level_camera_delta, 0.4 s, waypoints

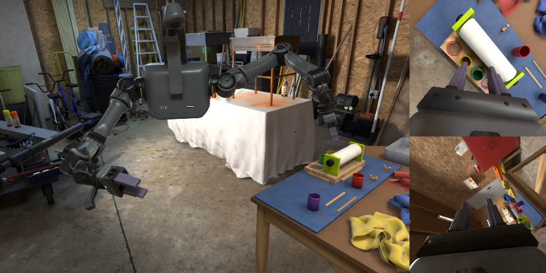R -205 390 646, 89 0 -46, 19 91 38, 40. L 581 447 1129, 32 94 -9, -28 0 -96, 47. Base. Camera 613, -1 35 94, 100 4 0

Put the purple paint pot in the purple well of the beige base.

R498500499500500500500 L499501499 B500500391
